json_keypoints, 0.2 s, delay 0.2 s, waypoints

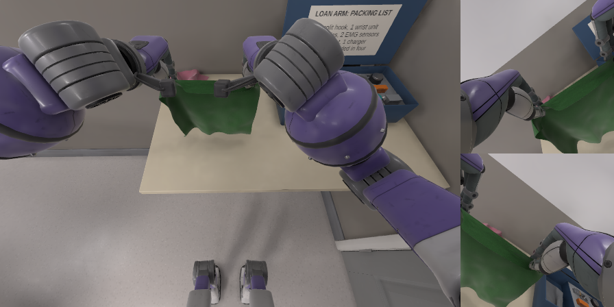R 499 -44 1025, 37 3 -93, 92 7 37, 0, tips 18 41 125, 22 55 127, 4 48 125, -13 47 122. L 498 135 1026, 37 -2 -93, -93 6 -37, 0, tips 17 -39 125, 21 -54 127, 4 -52 126, -12 -47 122. Base. Head 0 60. Camera 157 0 1285, 50 0 -87, 0 -100 0
{"right": {"points": [454.2, -47.4, 1135.9, 489.7, -44.7, 1020.9, 508.2, -43.3, 1028.4], "thumb": [17.9, 40.9, 124.6], "index": [22.3, 54.8, 126.8], "middle": [3.8, 47.7, 124.6], "ring": [-12.9, 47.1, 121.6]}, "left": {"points": [453.5, 137.6, 1137.0, 488.8, 135.6, 1021.9, 507.4, 134.5, 1029.4], "thumb": [17.1, -39.3, 125.4], "index": [20.8, -54.1, 126.7], "middle": [4.2, -51.6, 125.9], "ring": [-12.4, -47.2, 122.0]}, "base": [0.0, 0.0, 0.000], "head": [-0.001, 1.049]}

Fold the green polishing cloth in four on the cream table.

{"right": {"points": [454.6, -48.1, 1135.5, 490.2, -45.4, 1020.4, 508.7, -44.0, 1027.9], "thumb": [17.2, 59.7, 117.2], "index": [20.4, 40.3, 121.5], "middle": [4.4, 43.5, 122.7], "ring": [-12.8, 47.3, 121.6]}, "left": {"points": [453.6, 138.6, 1136.6, 489.0, 136.7, 1021.5, 507.5, 135.6, 1029.0], "thumb": [17.3, -60.9, 116.8], "index": [20.3, -38.7, 121.0], "middle": [4.6, -45.3, 122.9], "ring": [-12.3, -47.0, 121.9]}, "base": [0.3, 0.0, 0.000]}
